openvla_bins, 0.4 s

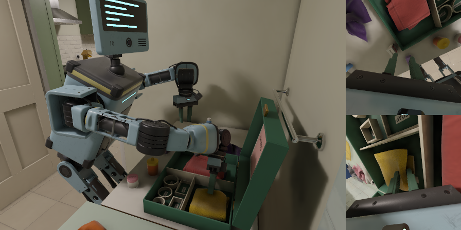R 147 290 762, -20 96 -21, 30 26 92, 19. L 60 21 959, 1 93 36, -91 15 -39, 31. Base. Camera 1389, 0 -93 -36

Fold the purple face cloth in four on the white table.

133 98 132 144 130 122 44 128 128 128 128 128 128 72 128 128 128
